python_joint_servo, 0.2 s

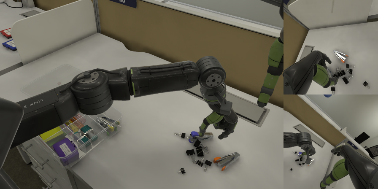R joints 127 43 -80 85 -91 100 -137, 490 -225 369, 0 0 -100, 100 0 0, 96, tips 15 -12 123, 21 106 124, 4 106 125, -13 107 122, -28 104 102. L joints 94 -15 -82 32 88 -76 2, 573 -129 80, -22 18 -96, -67 69 28, 33, tips 15 -13 124, 15 -80 125, 6 -44 74, -10 -40 66, -21 -39 60. Torso joints 229. Camera 79 -247 618, 60 48 -64, 63 -78 1
right.servo_j([2.221, 0.742, -1.397, 1.492, -1.583, 1.749, -2.394])
right.gripper.move(0.096)
right.move_thumb(0.015, -0.012, 0.123)
right.move_index(0.021, 0.106, 0.124)
right.move_middle(0.004, 0.106, 0.125)
right.move_ring(-0.013, 0.107, 0.122)
right.move_little(-0.028, 0.104, 0.102)
left.servo_j([1.647, -0.258, -1.438, 0.558, 1.534, -1.327, 0.031])
left.gripper.move(0.033)
left.move_thumb(0.015, -0.013, 0.124)
left.move_index(0.015, -0.080, 0.125)
left.move_middle(0.006, -0.044, 0.074)
left.move_ring(-0.010, -0.040, 0.066)
left.move_little(-0.021, -0.039, 0.060)
torso.move(0.229)

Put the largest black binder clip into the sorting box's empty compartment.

right.servo_j([2.223, 0.740, -1.395, 1.490, -1.581, 1.752, -2.392])
left.servo_j([1.647, -0.249, -1.438, 0.575, 1.533, -1.329, 0.040])
left.move_little(-0.021, -0.039, 0.059)
